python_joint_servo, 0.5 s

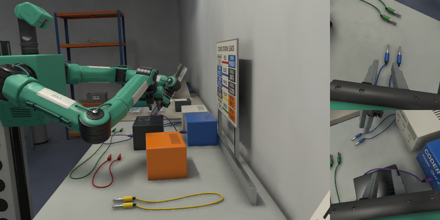R joints 67 24 -60 101 -100 74 -13, 594 47 956, 11 63 -77, 99 -17 0, 29. L joints 83 44 -91 78 -65 106 -126, 566 291 870, -58 -17 -79, -29 96 0, 30. Torso joints 562. Base. Camera 677 -1394 1210, -2 98 -18, 100 2 -4
right.servo_j([1.162, 0.414, -1.045, 1.755, -1.752, 1.284, -0.221])
right.gripper.move(0.029)
left.servo_j([1.446, 0.776, -1.585, 1.368, -1.128, 1.858, -2.203])
left.gripper.move(0.030)
torso.move(0.562)
base.move(0.000, 0.000, 0.000)

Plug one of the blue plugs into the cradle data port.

left.servo_j([1.420, 0.777, -1.597, 1.367, -1.151, 1.847, -2.266])
